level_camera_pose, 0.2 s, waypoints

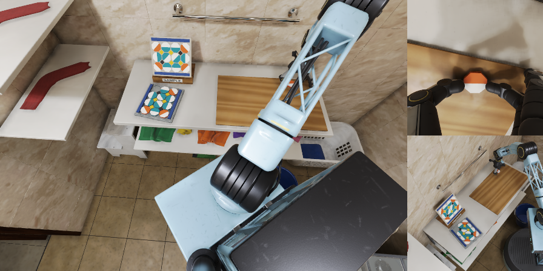R 516 832 808, 3 100 0, 99 -3 10, 41, tips 0 -33 158, 30 107 170, 0 31 160, -30 106 171. Camera 853, 0 88 48, 100 0 0
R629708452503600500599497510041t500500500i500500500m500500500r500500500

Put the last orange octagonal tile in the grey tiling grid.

R628706451503600501599497513026t500503499i500502498m500497499r500503498
